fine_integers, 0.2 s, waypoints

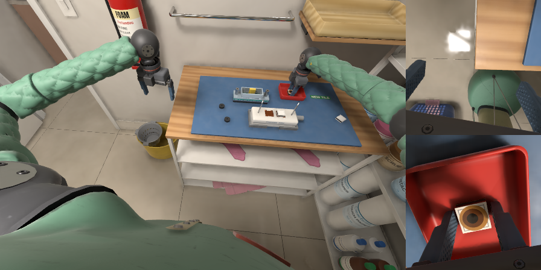R 1007 -239 29, 0 0 -100, -98 -20 0, 42. L 608 360 197, 0 0 -100, 0 -100 0, 110. Base. Camera 134 24 694, 54 17 -82, 29 -96 0
100658,-23900,2863,24304,-19879,-55,4194,60847,36024,19695,31402,-6,-52,11000,0,0,0

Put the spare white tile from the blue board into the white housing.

100595,-23873,3245,24309,-19892,-33,4794,60839,36020,19719,31399,-7,-42,11000,2,1,-2
